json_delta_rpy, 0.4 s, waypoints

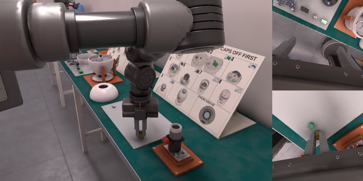R 442 -233 851, 0 0 -100, 75 -67 0, 10. L 529 482 1053, 0 0 -100, 0 -100 0, 110. Camera 47 -710 1315, 56 70 -45, 78 -63 -2

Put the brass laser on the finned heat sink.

{"right": {"position": {"x": 3.0, "y": -19.6, "z": 57.1}, "rotation": {"roll": -0.1, "pitch": 0.4, "yaw": 2.5}, "grip": 0.00}, "left": {"position": {"x": -0.1, "y": -0.1, "z": 0.0}}}
